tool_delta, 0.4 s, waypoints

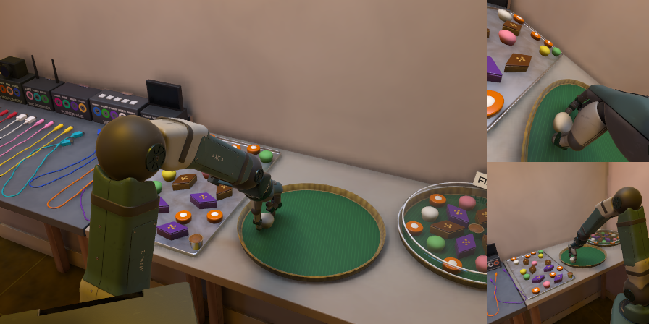R 28 824 1037, -3 100 3, 58 0 81, 27, tips 15 18 125, 16 76 125, 6 43 71. Base. Camera 849, -2 54 84, 100 3 0

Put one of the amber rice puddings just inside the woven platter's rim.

R500500494500500500501t500500500i500500500m500500503 B500500500
